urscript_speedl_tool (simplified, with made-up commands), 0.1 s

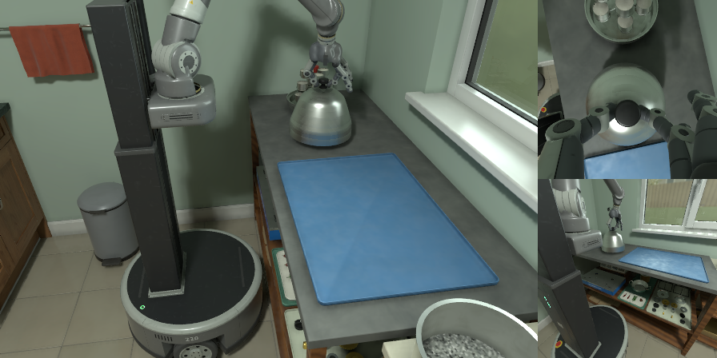R 196 493 1437, 4 94 34, 99 0 -12, 25, tips 0 -27 175, 30 99 174, 0 21 177, -30 96 176. Base. Camera 1508, -1 54 84, 100 2 0

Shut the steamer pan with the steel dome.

speedl(in_tool([0.126, -0.019, -0.131, 0.00, 0.00, 0.00]), a=5)
rq_move(238)
set_thumb([0.000, 0.000, 0.000])
set_index([0.000, -0.019, 0.008])
set_middle([0.000, 0.000, 0.000])
set_ring([0.000, 0.000, 0.000])
set_base([0.000, 0.000, 0.00])
